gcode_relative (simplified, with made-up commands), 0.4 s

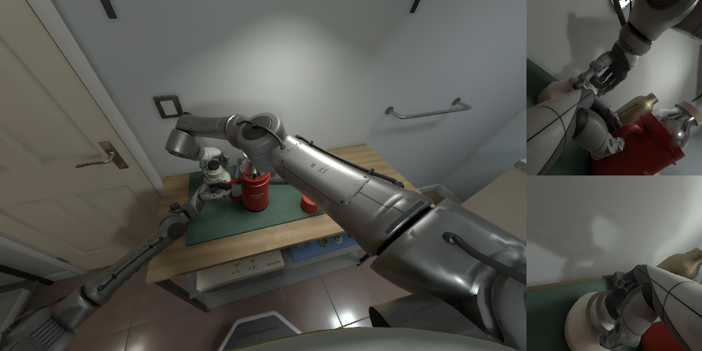R 734 89 952, 0 0 -100, 67 -74 0, 72, tips 11 6 134, 25 94 135, 7 94 135, -11 96 132. L 601 37 964, 1 -100 0, -100 -1 0, 15, tips 16 -34 134, 25 -65 136, 7 -66 136, -11 -66 131. Base. Head -11 46. Camera 136 -13 1498, 68 -14 -72, -19 -98 0

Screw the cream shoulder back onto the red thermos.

T1 G91 G1 X-0.1 Y0.0 Z-0.9 A0.0 B0.0 C0.0 S51.0
T1 M100 (thumb) 0.9 6.4 -0.1
T1 M100 (index) -1.0 -0.7 0.0
T1 M100 (middle) 0.0 -5.7 0.1
T1 M100 (ring) 0.1 -6.9 0.0
T2 G91 G1 X0.3 Y0.0 Z-0.3 A0.0 B0.0 C0.0 S0.0
T2 M100 (thumb) 0.6 -14.5 -3.8
T2 M100 (index) -1.7 8.4 -2.4
T2 M100 (middle) -0.9 4.4 -1.5
T2 M100 (ring) 0.0 7.0 0.1
